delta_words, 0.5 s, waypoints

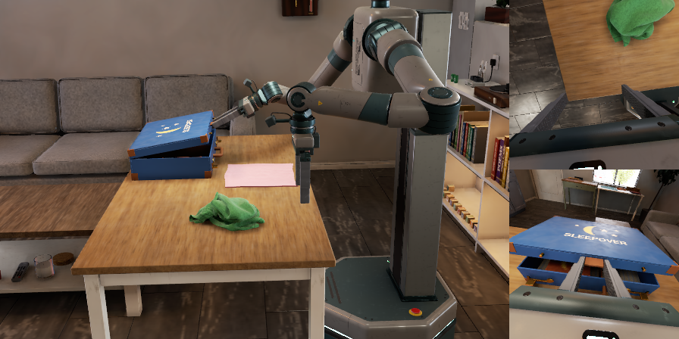R -170 538 2219, -89 47 -1, -2 0 100, 44. L 118 546 1451, 0 100 0, -2 0 100, 128. Base. Camera 701, -1 32 95, 100 2 0

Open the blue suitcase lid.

R left 42 up 96 near 1 tipleft 2 close 6 L right 0 tipaway 0 B500500500
